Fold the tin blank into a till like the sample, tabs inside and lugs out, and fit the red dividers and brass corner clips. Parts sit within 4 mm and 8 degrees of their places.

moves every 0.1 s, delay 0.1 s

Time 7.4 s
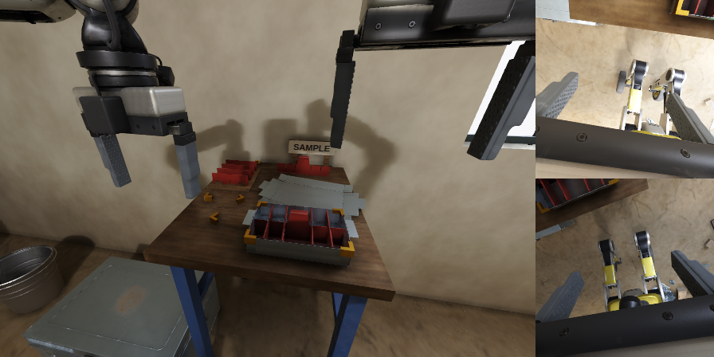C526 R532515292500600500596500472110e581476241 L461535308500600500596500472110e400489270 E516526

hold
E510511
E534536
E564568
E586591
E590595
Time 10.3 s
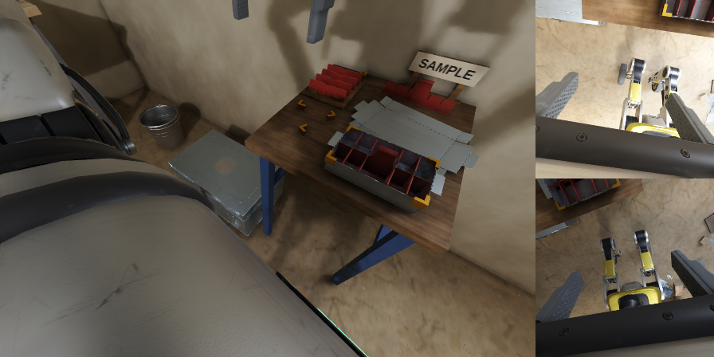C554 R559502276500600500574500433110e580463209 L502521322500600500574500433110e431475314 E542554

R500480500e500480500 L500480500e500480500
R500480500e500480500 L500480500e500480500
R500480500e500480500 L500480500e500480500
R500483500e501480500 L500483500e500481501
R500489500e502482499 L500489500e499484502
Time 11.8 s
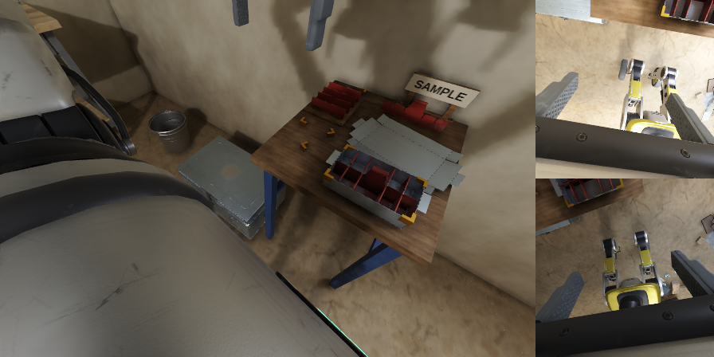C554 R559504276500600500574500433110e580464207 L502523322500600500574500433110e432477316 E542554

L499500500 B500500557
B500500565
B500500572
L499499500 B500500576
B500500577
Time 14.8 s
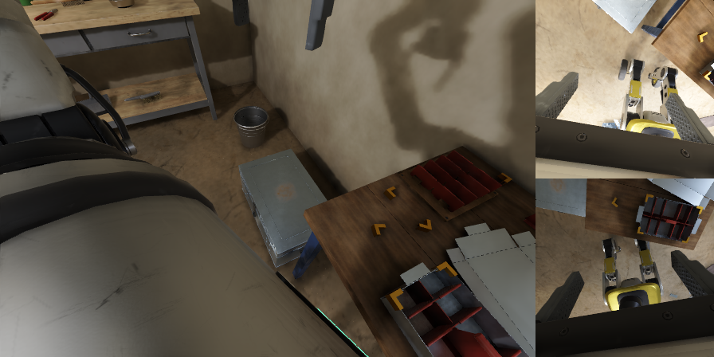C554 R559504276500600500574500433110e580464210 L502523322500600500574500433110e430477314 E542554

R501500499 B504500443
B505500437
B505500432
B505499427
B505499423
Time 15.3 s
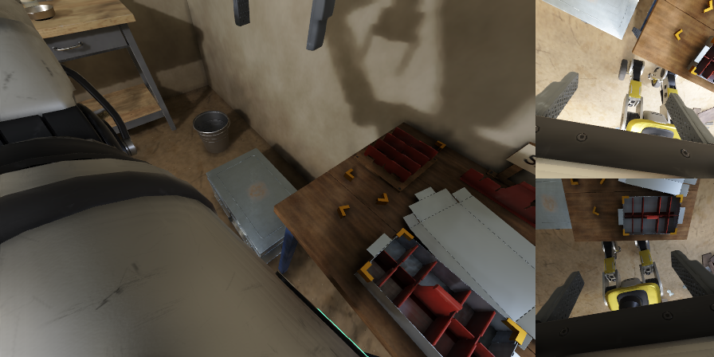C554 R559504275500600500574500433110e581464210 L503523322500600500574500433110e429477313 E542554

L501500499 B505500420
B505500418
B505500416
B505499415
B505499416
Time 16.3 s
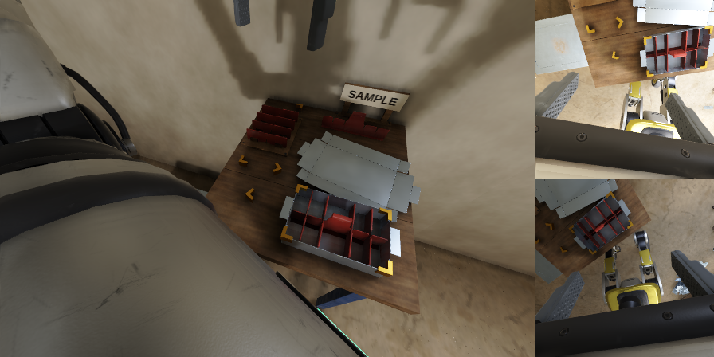C554 R559504275500600500574500433110e581464210 L503523322500600500574500433110e429477313 E542554

B504500436
B503500442
B503499448
L499499500 B503500456
B503500464
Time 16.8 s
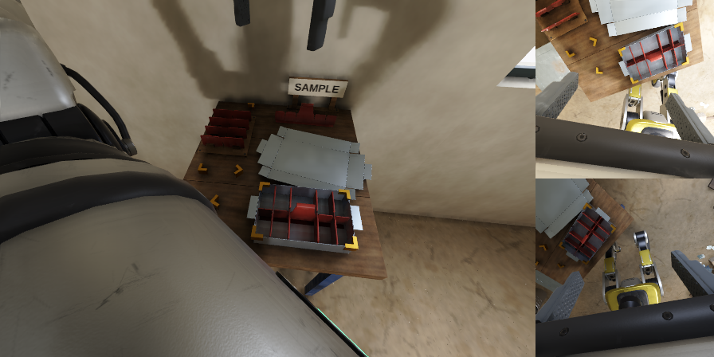C554 R559504275500600500574500433110e580464208 L503523322500600500574500433110e431477315 E542554

B502500472
B501500479
R500500500 B500500488
R499500501 L499500500
hold
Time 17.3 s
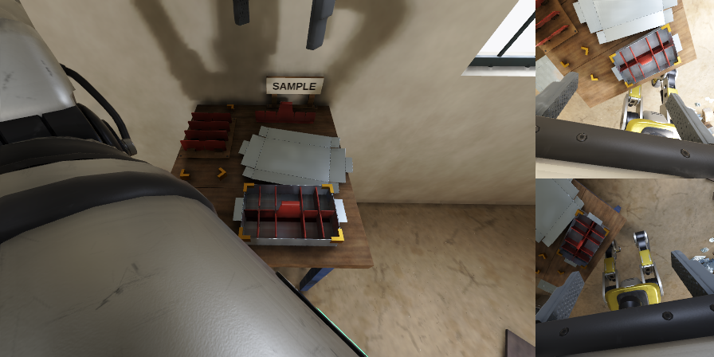C554 R559504276500600500574500433110e580464208 L502523322500600500574500433110e431477315 E542554

hold
hold
R511500490 L499512502500495500495
R523500479 L497526505500489500500
R536500467e521509466 L496540507500483500500
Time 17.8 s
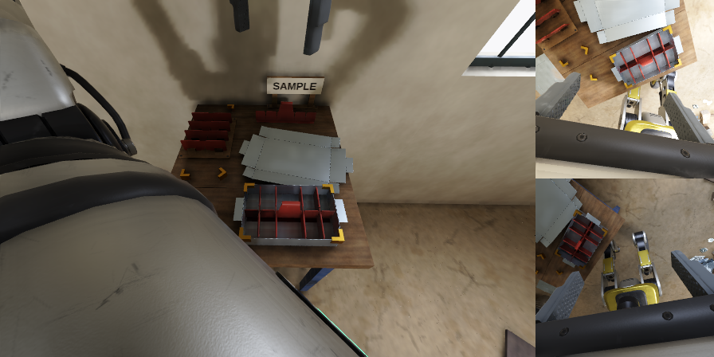C554 R564504272500600500574500433110e584465204 L502528323500600500579500438105e430478316 E542554

R543500461e522512459 L495548509500479500500
R546500459e522515458 L494554510500477500500
R543500461e519517462 L493556511500476500500
R535500468e514516471 L493557511500476500500
R525500477e508512481 L493556511500476500500
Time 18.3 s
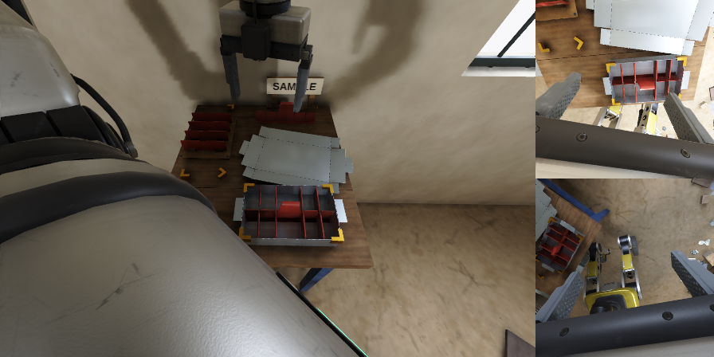C554 R584504253499600501574501433110e593472187 L499554328500600499596500472105e429484320 E542554

R513499488 L493556511501476500500
L494557511501476500500
L494557511500476500500
L494556512500476500500
L494553511501478499500
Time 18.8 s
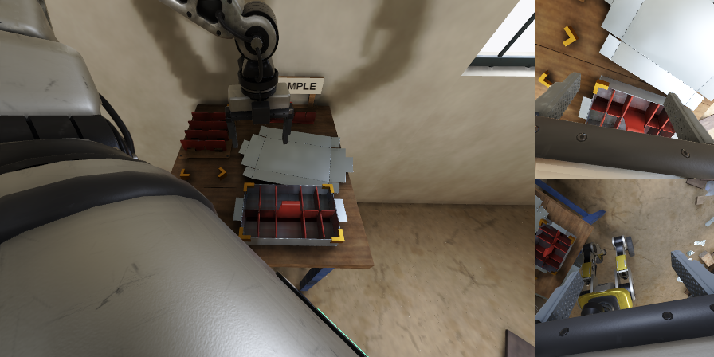C554 R589503249500600500574500433110e595475182 L495587334499600499598501520105e436491329 E542554

L495548509501481499500
L497538506501488500500
L498528503500494500500
L500514501
L500504500
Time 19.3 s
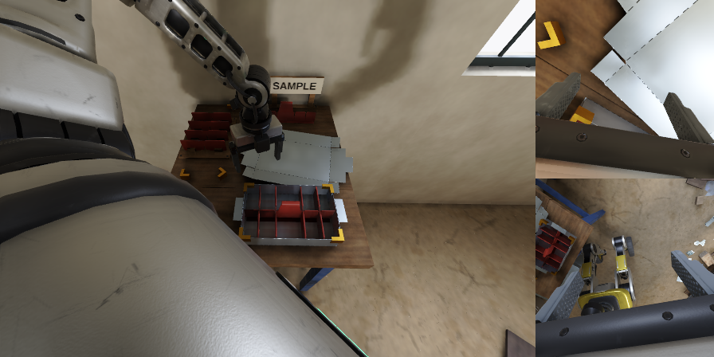C554 R589503249500600500574500433110e595475182 L494605337500600499592500539105e444498335 E542554

hold
hold
L499510500
L499520501
L499523501500501500500
L499519501
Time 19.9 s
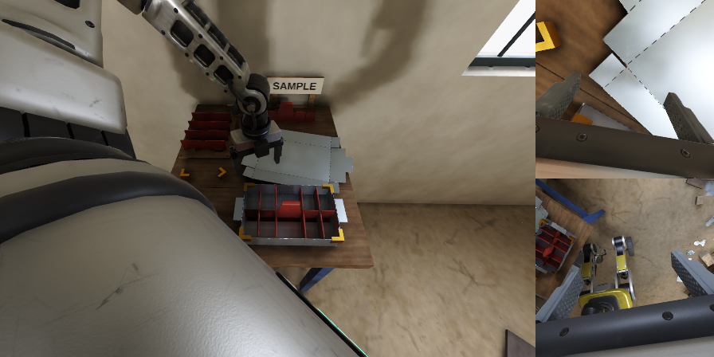C554 R589503249500600500574500433110e595475182 L493609337500600500592500539105e446500336 E542554

L499515500500500501500
L500511500499500502500
L500507500499500502500
L501507501499500502493
R501501502 L501507501498500503500
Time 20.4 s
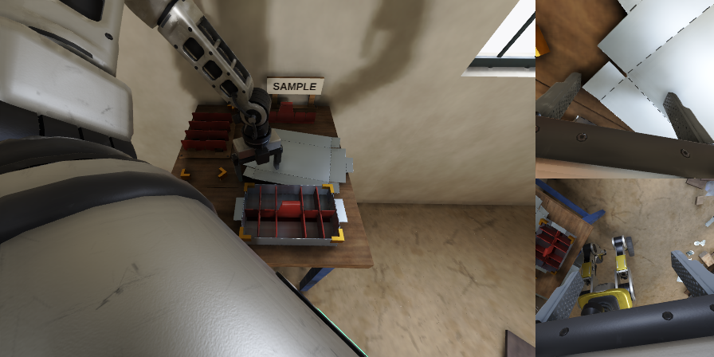C554 R589504249500600500574500433110e595475182 L493615338499600500592501538104e450503338 E542554

L500506500498500505500
L498505499497500507500
L499505499497500507497
L499504500496499509500
L500503500495498511495
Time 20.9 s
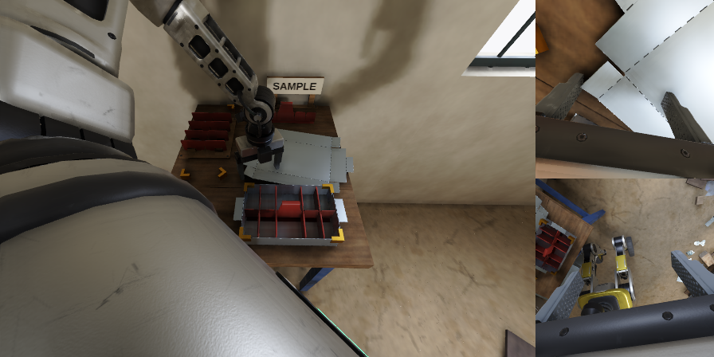C554 R589504249500600500574500433110e595475182 L494614338495600498592505539098e453503339 E542554

L501502499494496513500
L502503499494494512492
L503504498495492510500
L503505498496492508493
L501506499497494505500
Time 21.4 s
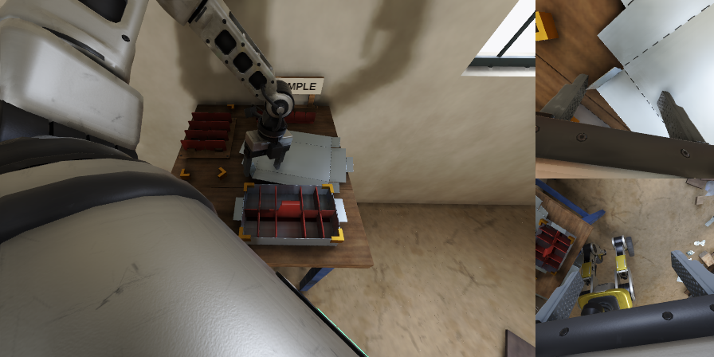C554 R589504249500600500574500433110e595475182 L497612337480597490586522546084e462504339 E542554

L499506499
hold
hold
hold
L498496499499500502500
L498486499500499500500
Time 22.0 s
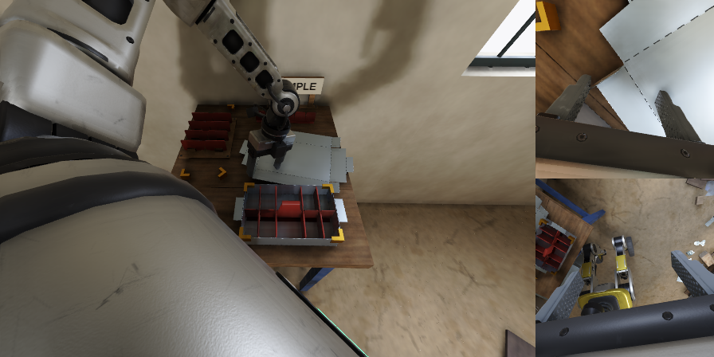C554 R589504249500600500574500433110e595475182 L497612337479597488584524548082e462504339 E542554

L500480504502495499500
L501482509504489499523
L503491517507479498500
L504498524509470497500
L504501529509466496500
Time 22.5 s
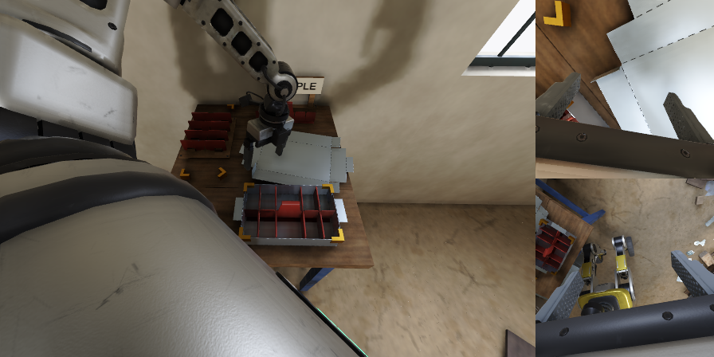C554 R589503249500600500574500433110e595475182 L497605342484598492572517567105e457499337 E542554

L504501530509464495500
L505501530509464493500
L505501529508464492500
L505501530507464492500
L504501530506464492500
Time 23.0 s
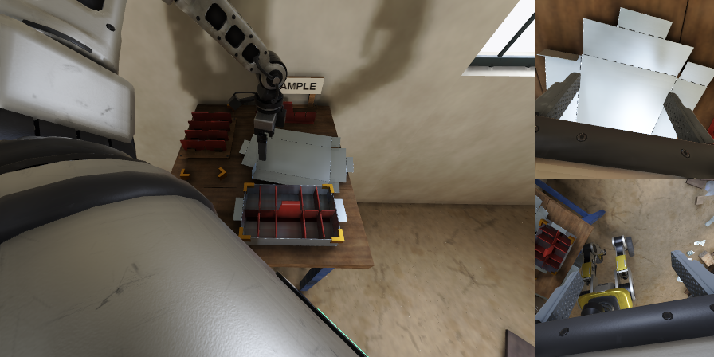C554 R589504249500600500574500433110e595475182 L500606358498600501515499599105e455499337 E542554

L505501529505464491500
L505501529504464490500
L504500528502466490500
L504500526501469490500
L503501521501476492500
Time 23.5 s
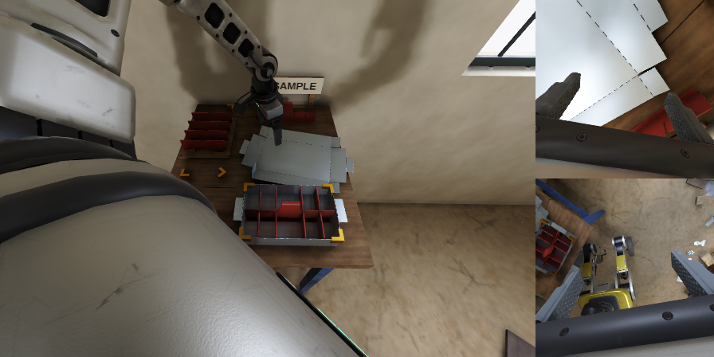C554 R589504249500600500574500433110e595475182 L502606373511599510452496587105e455500337 E542554

L502501514501483494500
L501500507501491496500
hold
L500500500500500500500
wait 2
L500508500
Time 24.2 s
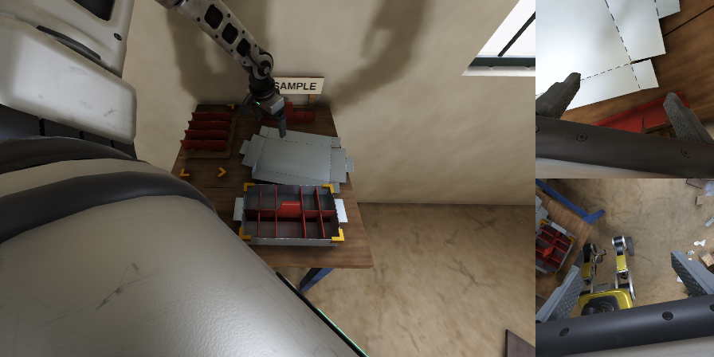C554 R589504249500600500574500433110e595475182 L503606378516598514434500575105e455501338 E542554

L501517500
L501520500
L500518500
L500514500501500501500
L500511501502500502500
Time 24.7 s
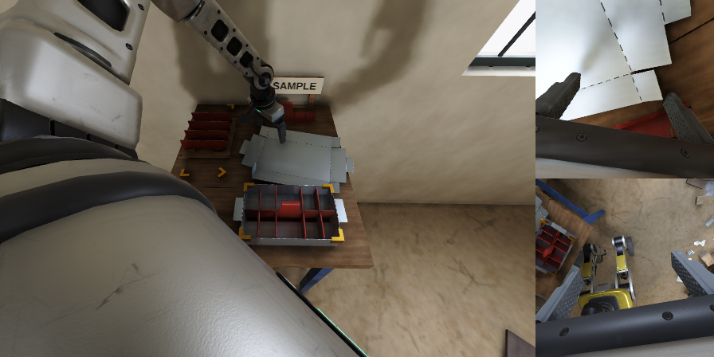C554 R589504249500600500574500433110e595475182 L503614378516598514434500575105e458506340 E542554

L500508500
L500508499501500501492
L500508499502500502500e509500500
L499507500503499504500e512497499
L499506500504499505500e515497499
